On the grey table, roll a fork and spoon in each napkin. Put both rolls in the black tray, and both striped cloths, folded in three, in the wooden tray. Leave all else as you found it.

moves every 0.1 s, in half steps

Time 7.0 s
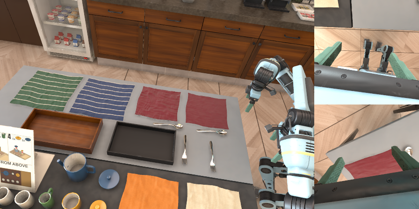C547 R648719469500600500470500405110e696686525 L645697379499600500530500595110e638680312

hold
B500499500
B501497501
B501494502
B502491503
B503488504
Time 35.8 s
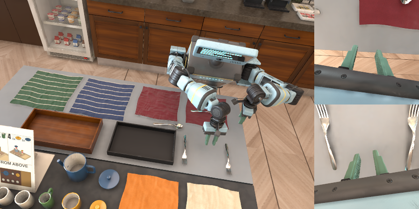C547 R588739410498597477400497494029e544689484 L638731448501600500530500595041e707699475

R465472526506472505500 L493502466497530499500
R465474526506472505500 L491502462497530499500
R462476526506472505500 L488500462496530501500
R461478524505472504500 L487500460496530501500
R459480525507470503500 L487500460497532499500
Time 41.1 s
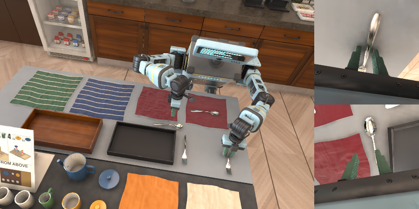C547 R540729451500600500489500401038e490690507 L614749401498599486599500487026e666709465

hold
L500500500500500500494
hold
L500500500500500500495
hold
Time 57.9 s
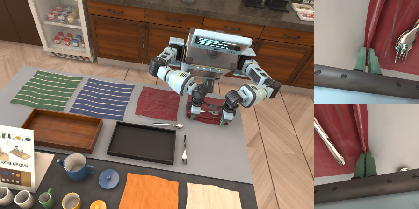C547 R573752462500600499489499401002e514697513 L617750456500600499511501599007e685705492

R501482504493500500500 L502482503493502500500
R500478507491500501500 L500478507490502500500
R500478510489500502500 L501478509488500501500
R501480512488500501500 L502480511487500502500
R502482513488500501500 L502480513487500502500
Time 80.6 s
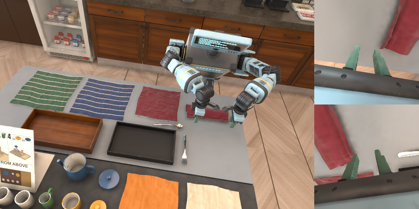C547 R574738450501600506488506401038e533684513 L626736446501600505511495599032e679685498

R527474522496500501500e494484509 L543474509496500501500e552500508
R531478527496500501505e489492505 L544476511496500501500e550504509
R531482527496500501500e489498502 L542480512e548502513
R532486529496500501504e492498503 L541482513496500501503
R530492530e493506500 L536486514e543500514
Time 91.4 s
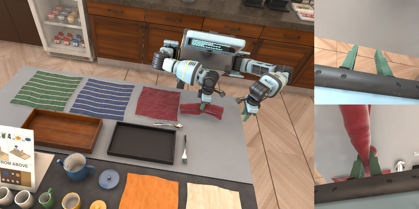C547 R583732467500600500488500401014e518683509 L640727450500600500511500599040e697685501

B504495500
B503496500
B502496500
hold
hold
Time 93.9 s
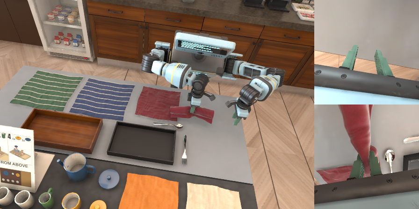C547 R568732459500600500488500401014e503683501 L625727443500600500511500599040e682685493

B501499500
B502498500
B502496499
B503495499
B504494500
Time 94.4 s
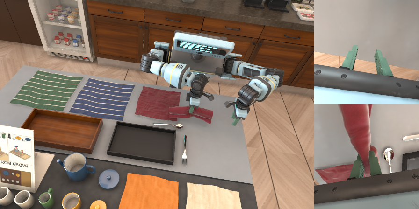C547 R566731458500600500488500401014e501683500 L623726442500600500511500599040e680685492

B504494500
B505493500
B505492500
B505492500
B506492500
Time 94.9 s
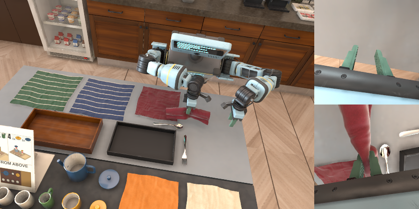C547 R562732456500600500488500401014e497683498 L619726439500600500511500599040e676685490

B506492500
B505492500
B505492500
B505493500
B504494499
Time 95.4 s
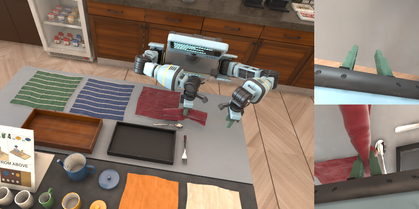C547 R557732454500600500488500401014e492683496 L614727437500600500511500599040e671685488

B503495499
B503496500
B502497500
B501498500
hold
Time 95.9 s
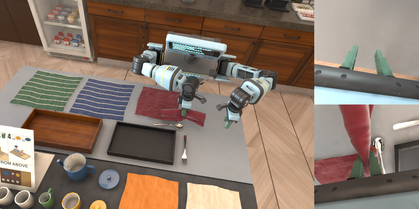C547 R555732453500600500488500401014e490683495 L612727436500600500512500599040e669685486

B501499500
B502498500
B502496500
B503495500
B504494500
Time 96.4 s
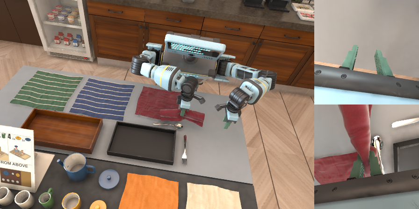C547 R553731452500600500488500401014e489683494 L610726435500600500512500599040e667685486

B505493500
B505493500
B505493500
B505492500
B506491500
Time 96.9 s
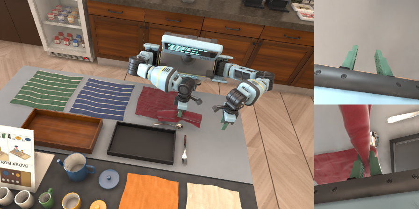C547 R549732450500600500488500401014e484683492 L606727433500600500512500599040e663685483

B506491499
B505492499
B505493500
B504494500
B504495500
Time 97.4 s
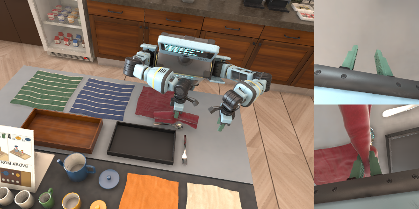C547 R544732447500600500488500401014e479683489 L601727430500600500512500599040e658685481

B503496500
B502496500
hold
hold
hold
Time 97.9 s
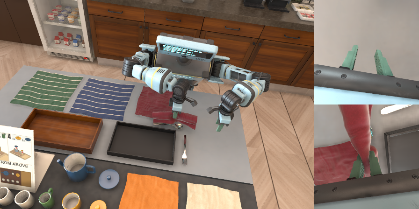C547 R543732447500600500488500401014e478683489 L600727430500600500512500599040e657685480

hold
hold
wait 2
R493498497
R485494493
R473492489
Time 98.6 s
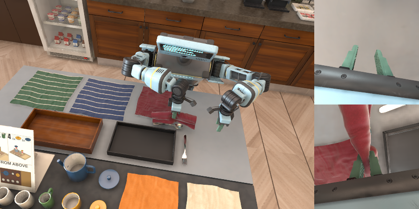C547 R541731446500600500488500401014e477683489 L600727430500600500512500599040e657685480

R464490486498500501500
R456490482497500499500
R454490478497498499500
R453492477
R454494478497500502500
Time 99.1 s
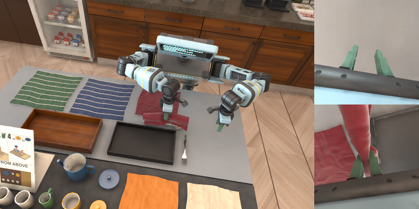C547 R528729440500600498489498401014e470684491 L600727430500600500512500599040e657685480

R453496477497500502500
R453498477
R450502476497500499500
R449504475496500501500
R446508474
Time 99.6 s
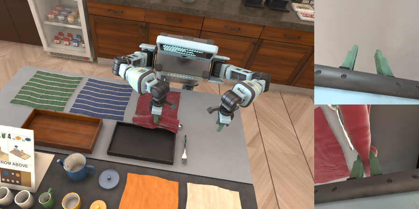C547 R514729433499600495489495401014e463686492 L600727430500600500512500599040e657685480

R446510474498500501500e480506506
R452514472497500499500e483504507
R460514474496500501500e487510502
R473516478e493514497
R484516480e501508497
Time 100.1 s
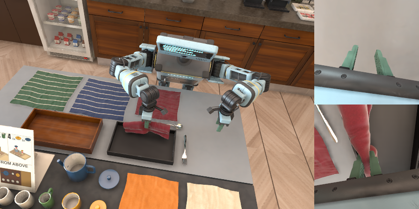C547 R503733427499600493489493401014e459688493 L600727430500600500512500599040e657685480

R489520481498500501500e501510497
R494520485
R495520486497500499500
R495522486
R496522483
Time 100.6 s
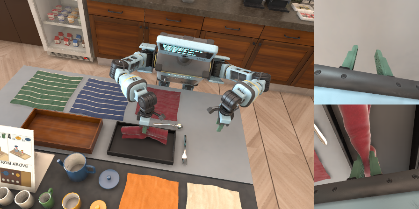C547 R502739422499600492489492401014e460691492 L600727430500600500512500599040e657685480

R498518482498500501500
R499516481
R498516479497500499500
R497514478
R498512479
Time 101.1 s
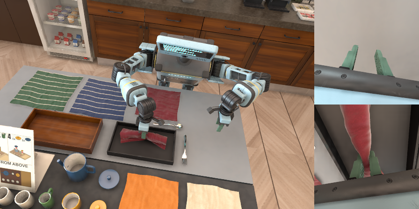C547 R501743417499600490489490401013e463694489 L600727430500600500512500599040e657685480

R498512479498500501500
R497510478
R497508475497500499500
R497506475
R496506473
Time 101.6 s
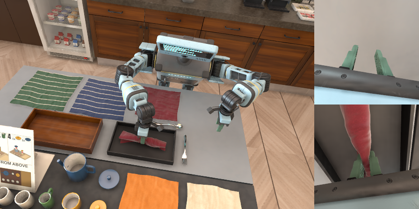C547 R500746410499599489489489401013e467697486 L600727430500600500512500599040e657685480

R498506472498500501500
R497506475
R497508478497500499500
R495510479497500499500
R496512481
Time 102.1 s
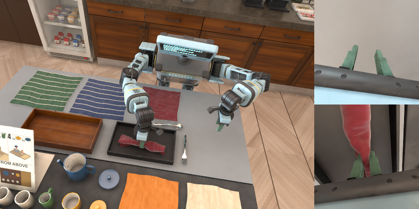C547 R500746404499599488489488401013e474699484 L600726430500600500512500599040e657685480

R498514482498500501500
R498514482
R497516485498500501500
R498516487
R498516489
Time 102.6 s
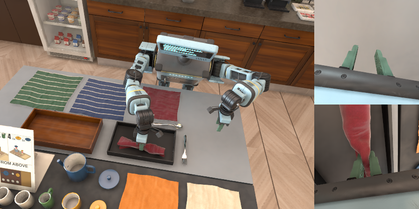C547 R499746401498599487489487401013e480700482 L600726430500600500512500599040e657685480

R499518491497500499500
hold
hold
R501508497
R502502499500500500505
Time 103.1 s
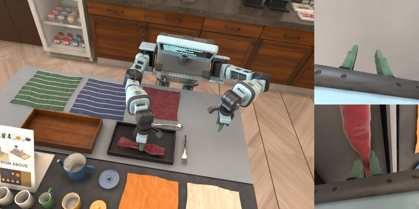C547 R499746400499599486489486402013e480700482 L600727430500600500512500599040e657685480

R503500501
R501500502500500500510
R500500500500500500504
R499500498500500500503
hold
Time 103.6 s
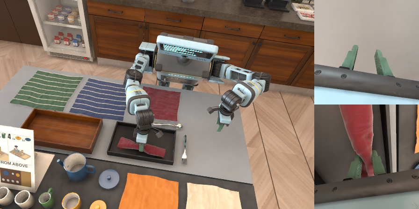C547 R499746400498599486489486402023e480700482 L600726430500600500512500599040e657685480

R500498500500500500514 Le499508496
R500496500 L496500498500506500500
R500494500500500500512 L495502496500512500500
R500494500 L491500494500516500500
R500492500 L489500491500516500500
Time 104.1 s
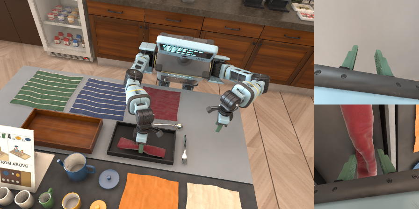C547 R499745400498599486489486402050e480700482 L598726429500600500521500598040e656686479

R501484502 L485502489498522501500
R502476503 L479504487498528501500
R503468505503500501500 L477504487497532499500
R502462506 L473504485494532499500
R504460509 L470504484496532501500
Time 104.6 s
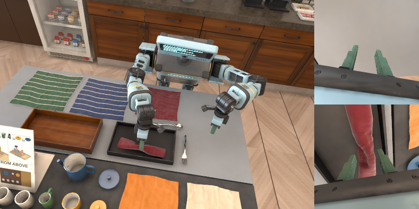C547 R500736402498599487489487401050e484697482 L592727425500600497547502588040e650688476

R503462512 L468504485496532501500
R505474514502500499500 L468504485496532501500e474498491
R509482516503500501497 L470504484496532498500
R514490524504500499500 L467504484496532498500
R520494532 L467506484496534498500
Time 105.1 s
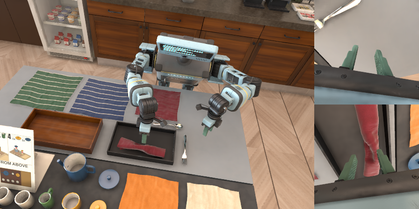C547 R503731407499599489489489401047e481692484 L583728421500600494572504569040e642688473

R524494539504500499500 L467506484496532498500
R529494546504498499497 L465506485496532498500
R534496550504498499500e468482517 L465506485494532499500
R534496554 L465508485496532498500
R537496554504500499500 L467508487496532498500
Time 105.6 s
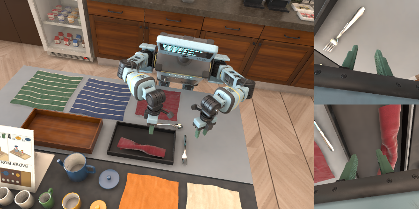C547 R512729420499600492490492401044e471688488 L574730416500600490590504543040e634690470

R538498552504500499495 L467508487496532498500
R537500547504500499500 L468510488496532498500e473504496
R536504546504500499500 L469512490496530498497e473502496
R535512544504500499500 L472514490496528498500e475504495
R537518543504498499496 L472516490496526498500
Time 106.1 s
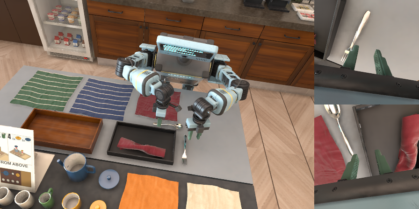C547 R522731433499600496490496401035e468686490 L565733413499599487599503515037e626691468

R538528544506498498500 L472522490496526498500
R539532543 L473522492496526498500
R539534539504500499500 L474522494496524498500
R533532533 L479520495496520498497
R524526525502498499500 L485516496496514498500
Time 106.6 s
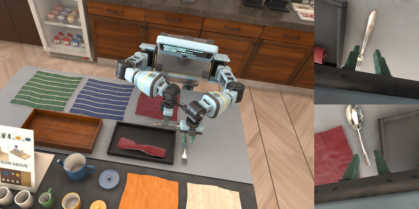C547 R532739444499600499491499400035e469688489 L558739412498599484600501494034e620695467

R516516516502498499497 L491510497497510499500
R507508507e501496502 L494504499
hold
hold
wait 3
R500500500 L500502500
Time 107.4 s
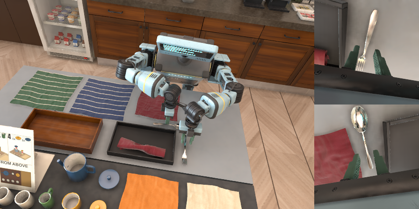C547 R533741445500600500491500400032e469688489 L557740411498599483600501490034e620696467

R500504500 L500504500
R500508500 L500508500
R502510499 L500508500
R502510499 L500510500
R501512502 L500510500
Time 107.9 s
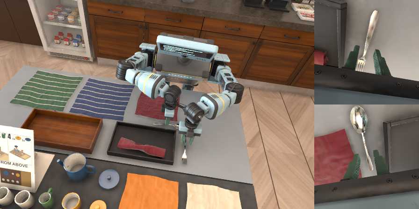C547 R533743445500600500491500400032e469689488 L557742411498599483600501491034e620697467

R501512502 L500510500
R502512499 L498510501499502498500
R502510499 L498512501
R500510500 L500510500
R500512500 L500510500
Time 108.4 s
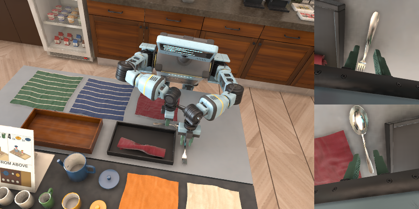C547 R533746445500600500491500400032e469691488 L557745411498598483599500490034e620698466

R502512499 L500510500
R502510499500502500500 L500510500
R500510500 L500510500
R500512500 L500510500
R502512499 L499510498
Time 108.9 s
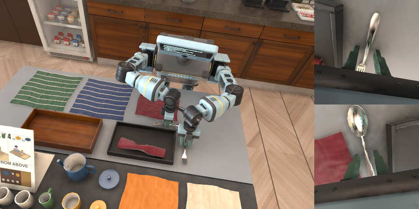C547 R534749445500600500491500400032e469692487 L557748411498598483599500490034e620700466

R503510501 L499510498e497498499
R501508502 L498508501
R500506500
L500500500
hold
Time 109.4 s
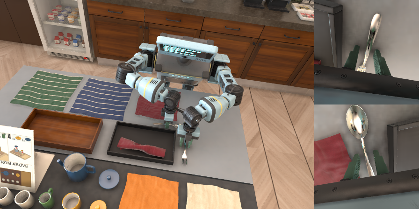C547 R534751445500600500491500400032e469693487 L557749411498598483599500490034e620700466

hold
hold
R500500500500498500494 L500500500500502500494
hold
R500500500500500500494 L500500500500502500494
R501500502500500500494
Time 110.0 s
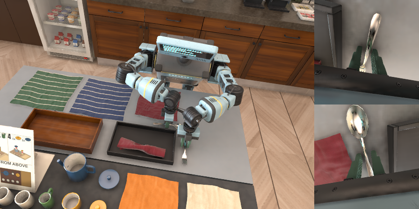C547 R534751445500600500491500400022e469694487 L557750411498598483599500488022e620700466

R501500502500500500494 L500500500500500500494
R500500500500500500494
R500500500500500500494 L500500500500500500494
R500500500500500500495
R500500500500500500497 L500500500500500500497
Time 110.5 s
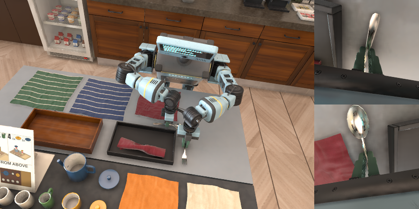C547 R534751445500600500491500400008e469694487 L557750411498598483599500488010e620700466

hold
R500500500500500500497 L500500500500500500497
hold
hold
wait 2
R500496500 L499494498
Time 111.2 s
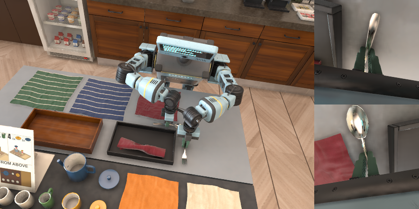C547 R534751445500600500491500400007e469694487 L557749411498598483599500488009e620700466

R500490500 L499486498
R500484500 L502476499500498500500
R501480502 L504470499
R501476502499502498500 L507468500500496500500
R502476503 L509470499501494502500
